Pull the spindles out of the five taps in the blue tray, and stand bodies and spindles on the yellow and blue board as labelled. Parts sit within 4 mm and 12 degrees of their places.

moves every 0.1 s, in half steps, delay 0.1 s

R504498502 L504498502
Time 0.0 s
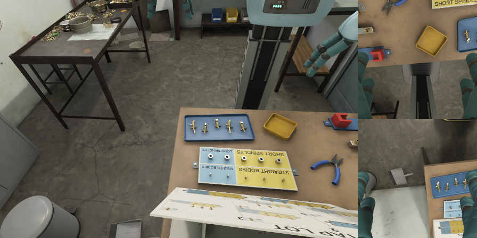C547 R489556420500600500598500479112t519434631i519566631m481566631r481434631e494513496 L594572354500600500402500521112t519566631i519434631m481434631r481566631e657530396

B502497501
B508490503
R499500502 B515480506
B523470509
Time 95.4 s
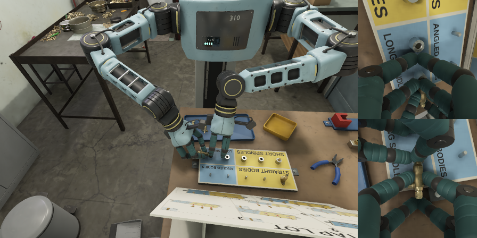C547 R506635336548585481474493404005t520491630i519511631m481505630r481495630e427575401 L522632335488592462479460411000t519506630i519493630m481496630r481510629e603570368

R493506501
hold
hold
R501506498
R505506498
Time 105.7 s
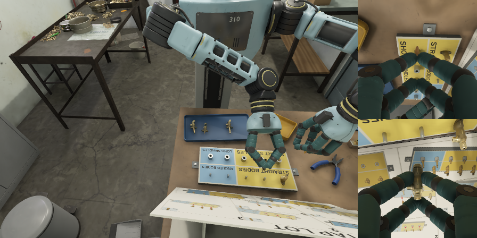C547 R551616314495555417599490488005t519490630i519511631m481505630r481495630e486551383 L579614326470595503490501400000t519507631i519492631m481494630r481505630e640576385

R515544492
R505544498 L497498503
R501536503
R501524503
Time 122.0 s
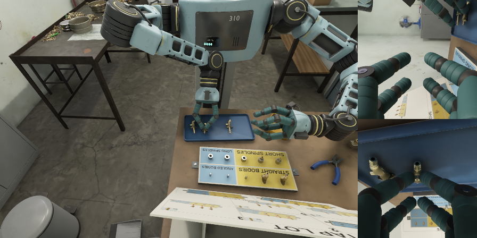C547 R515632365489579439598500483004t518490631i519510632m481507631r481492631e457549386 L552610345401500511500600500015t519516631i519484631m481484631r481516631e648598403

Rt500503499i500494498m500497499r500503499
Rt500507498i500489496m500493496r500508496
Rt500508497i500488496m500491495r500509495
hold
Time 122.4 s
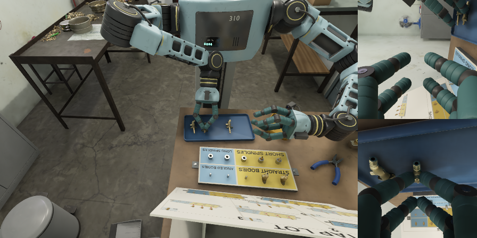C547 R515633365489579439598500483002t518491631i519509631m481506631r481493631e457549386 L552610345401500511500600500015t519516631i519484631m481484631r481516631e648598403

Rt500507497
Ri500489495
hold
hold
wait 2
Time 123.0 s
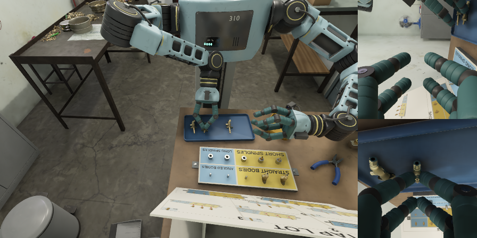C547 R515633365489579439598500483002t518491631i519509631m481505631r481493631e457549386 L552610345401500511500600500015t519516631i519484631m481484631r481516631e648598403

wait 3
R499496502
R499490502
R499476502
R499464502500502500500
R499452502508508493500
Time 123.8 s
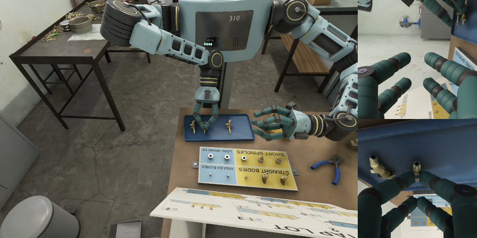C547 R515631365489579439598500483002t518491631i519509631m481505631r481493631e457549386 L552610345401500511500600500015t519516631i519484631m481484631r481516631e648598403

R497448501517520483500
R499450497535544463500
R501456494548572445500
R505464489554596437500
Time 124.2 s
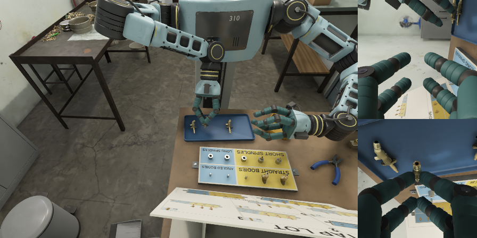C547 R515624365490584446596494473002t518491631i519509631m481505631r481493631e452546389 L552610345401500511500600500015t519516631i519484631m481484631r481516631e648598403

R509470486552614436500
R514472484545626446500
R516474485540632457500
R517476486532634469500
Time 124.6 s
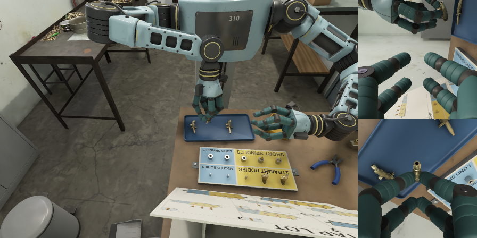C547 R517619364498597475562481424002t518491631i519509631m481505631r481493631e444551391 L552610345401500511500600500015t519516631i519484631m481484631r481516631e648598403

R517476486526636477500e520500490
R517478486523636484500e527488490
R517476486517636488500e528484491
R517476488513636491500e528482493 L495500502
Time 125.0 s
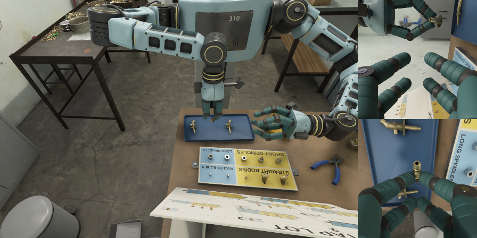C547 R520616362501600492492492401002t518491631i519509631m481505631r481493630e446551390 L552610345401500511500600500015t519516631i519484631m481484631r481516631e648598403

R517476488510638493500 L492500503
R516478490505638494500 L490502502
R516478490503638493500 L488502501
R517480488502638490500 L488504501
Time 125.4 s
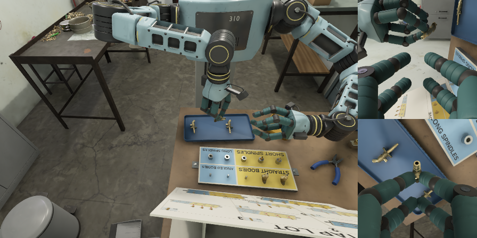C547 R522612360501600498427499432002t518491631i519509631m481505631r481493630e451548389 L551611345401500511500600500015t519516631i519484631m481484631r481516631e647598403

R517482486501638487500e511476505 L488504503
R519486487504638482500e506480505 L488504503
R520488485504636478500e500480509 L488504503
R520490485509636471500e489488510 L488504501
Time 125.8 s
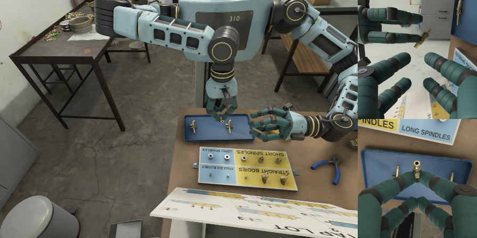C547 R526609357505600497400505500002t518491631i519509631m481505631r481493630e453545389 L550611345401500511500600500015t519516631i519484631m481484631r481516631e647599402

R519490482514636465500e482494511 L487504500
R518490484523634455500 L487504500
R518492484531632448500 L487504500
R517492483542626433500
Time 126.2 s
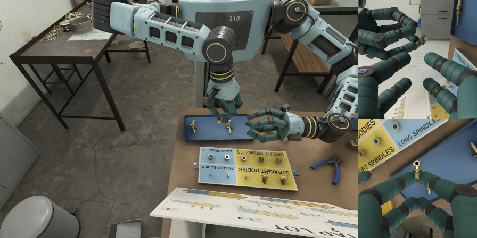C547 R529608355519598494428518567002t518491631i519509631m481505631r481493630e450544391 L548612345401500511500600500015t519516631i519484631m481484631r481516631e646600401

R514494484551618422500 L492502503
R510496487549596423500
R505496489540572433500
R503496495526544455500
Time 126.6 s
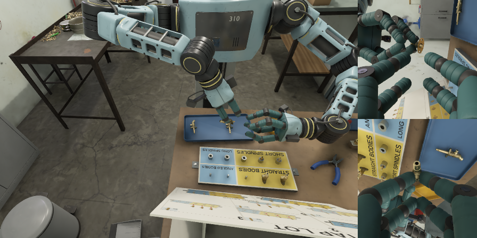C547 R533607352551586494490512599002t518491631i519509631m481505631r481493630e440550394 L547613345401500511500600500015t519516631i519484631m481484631r481516631e645600401

R501498498514522474500
hold
hold
hold
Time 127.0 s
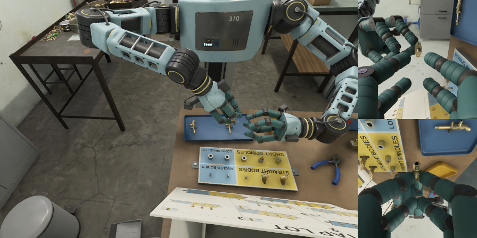C547 R534607351565575493510501599002t518491631i519509631m481505631r481493630e434555396 L546613345401500511500600500015t519516631i519484631m481484631r481516631e645600401

hold
L488500503497500501500
L477502502
L470502504497500503500
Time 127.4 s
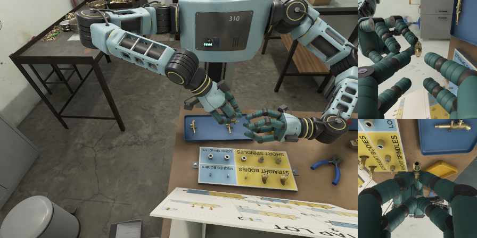C547 R534607351566575493510500599002t518491631i519509631m481505631r481493630e434556397 L546613345401500511500600500015t519516631i519484631m481484631r481516631e645600401

L468502503
L470500504
L476498504
L483498503
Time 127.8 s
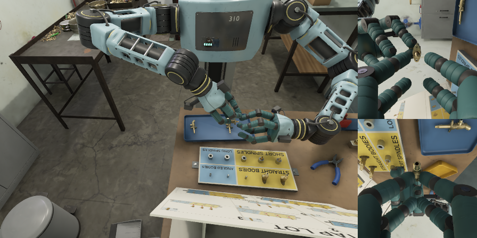C547 R534607351566575493510500599002t518491631i519509631m481505631r481493630e434556397 L541613345401499511499600498015t519516631i519484631m481484631r481516631e643602399

hold
hold
hold
Lt500495500i500505500m500504500r500495500
Rt500506498i500488495
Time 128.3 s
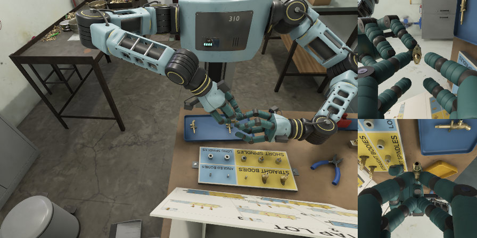C547 R534607351566575493510500599002t518491631i519509631m481505631r481493630e434556397 L540613345401499511499600498015t519516631i519484631m481484631r481516631e642603399

Li500505500m500504500r500495500
Lt500495500i500505500m500504500r500495500
Lt500495500i500505500m500504500r500495500
Lt500495500i500505500m500504500r500495500
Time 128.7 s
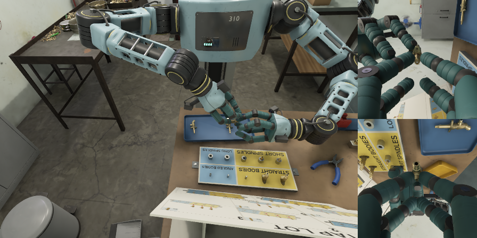C547 R534607351566575493510500599002t518491631i519508631m481505631r481493630e434556397 L540613345401499511499600498005t519510631i519490631m481489631r481510631e642603399

Lt499500500i500501500m500504500r500495500
Lt500501500m500504501
Lt500497499i500504498m500502499r500497499
Lt500492497i500510496m500507496r500492496
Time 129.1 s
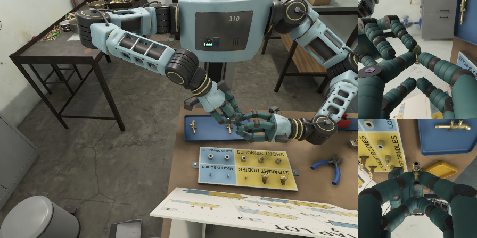C547 R534607351566575493510500599001t518491631i519508631m481505631r481493630e434556397 L540613345401499511499600498002t519509632i519491632m481492631r481506632e642603399

Lt500489495i500515493m500512493r500487493
Lt500489495i500517492m500514493r500486492
hold
hold
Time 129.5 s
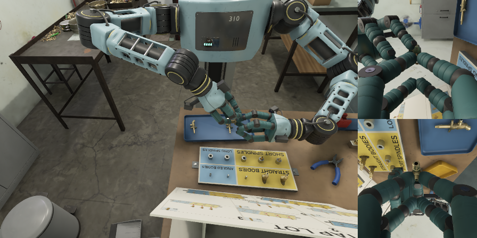C547 R534607351566575493510500599001t518491631i519508631m481505631r481493630e434556397 L540613345401499511499600498000t519507631i519492631m481493630r481504630e642603399

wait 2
Rt500503499i500494498m500496498r500504498
Rt500501500i500499500m500499500r500499500
Rt500498500i500502500m500502500r500498500
Rt500496500i500504500m500504500r500496500
Rt500490499i500510499m500512500r500490500
Rm500512500
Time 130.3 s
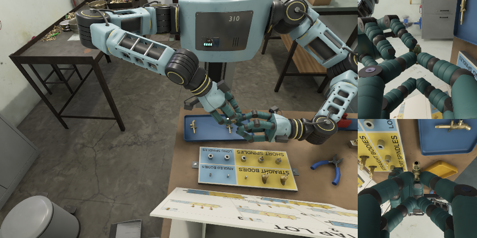C547 R534607351566575493510500599006t518489631i519510631m481507631r481491631e434556397 L540613345401499511499600498000t519507631i519492631m481493630r481504630e642603399

Rt500494500r500492500
Rt500499500i500503500
hold
hold
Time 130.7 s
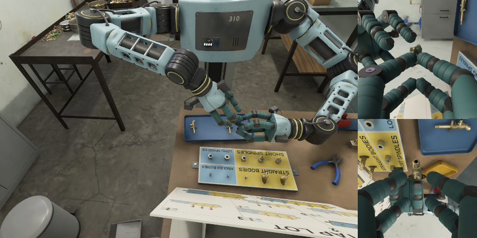C547 R534607351566575493510500599022t518481631i519519631m481518631r481482631e434556397 L540613345401499511499600498000t519507631i519492631m481493630r481504630e642603399

hold
R498498504
R496494505
R489488504
R482480505495494502500t500496500i500504500m500504500r500496500 L498498504497500501500
R476474504483480503500 L498498504493500501500
R473474505464456507500 L498494504479500501500
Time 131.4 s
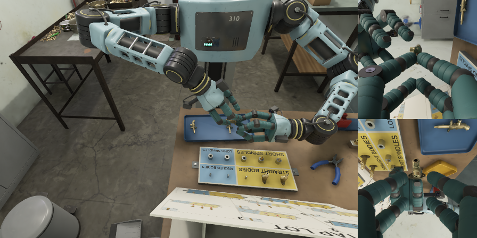C547 R533605351566575493510501599023t518480631i519520631m481519631r481481631e433555397 L540613345401499511499600498000t519507631i519492631m481493630r481504630e642603399

R476480504441430512500e490508507 L501492503461500504500
R480488506422406517500e491510505 L500488504440500505500
R484494506412390519500 L500488504426500508500
R485498504407382521500 L499486506416500510500
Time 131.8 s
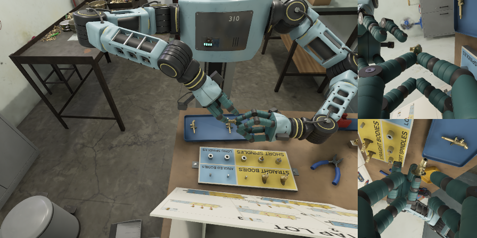C547 R529602351564577493479526594030t519477631i519523631m481523631r481477631e431556399 L540612345401499511497598481000t519507631i519492631m481493630r481504630e642603399

R485498504407378521500 L500486509412500510500
R485498504407376521500 L500486509410500509500
R487498505409374520500 L501486512410500509500
R487498505410374518500e502514496 L501488512410500509500e500508509
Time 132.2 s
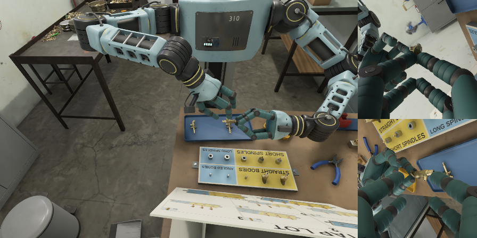C547 R526602352559580494428557541030t519477631i519523631m481523631r481477631e430559399 L540610346401500511493579440000t519507631i519492631m481493630r481504630e641605401

R488498503412372519500 L500490513410500509500
R487500505414370520500 L500490515412500510500
R487498505416370520500 L501492516412500510500
R489500506419372518500 L501494516421500508500
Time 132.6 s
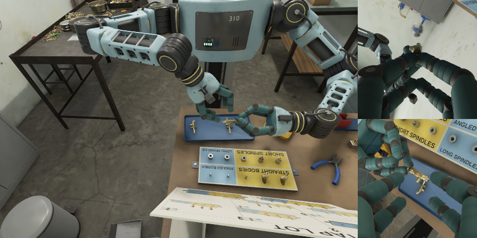C547 R524602352555583494423549459030t519477631i519523631m481523631r481477631e430561398 L540609348401500511490542410000t519507631i519492631m481493630r481504630e642607402

R489502504424376517500e504508495 L501496512436500505500
R497510503436392514500 L500496509456500504500
R504522502453420511500 L499498506474500503500
R511528501470448508500
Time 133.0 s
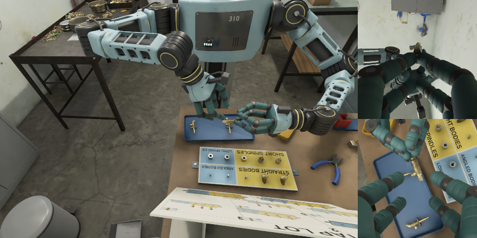C547 R523602353551586494467513407030t519477631i519523631m481523631r481477631e431563398 L540608350401501511489505401000t519507631i519492631m481493630r481504630e642609404

R513528500
R513522501
hold
hold
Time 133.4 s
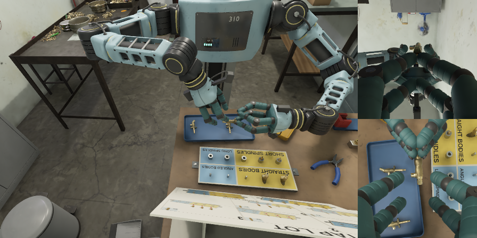C547 R524607352550587494489500401030t519477631i519523631m481523631r481477631e432565396 L540608350401501511489500401000t519507631i519492631m481493630r481504630e642609405

hold
hold
R504510500497498497500
R508520497496494494500
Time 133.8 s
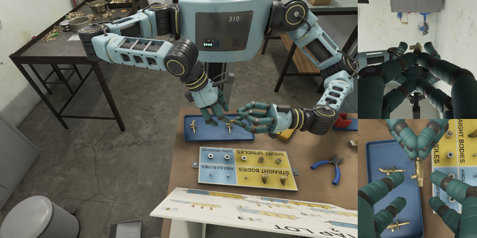C547 R525607352550587494489500401030t519477631i519523631m481523631r481477631e433565396 L540608350401501511489500401000t519507631i519492631m481493630r481504630e642609405

R513530495495494491500
R515532496495494491500
R515530496
R512524499
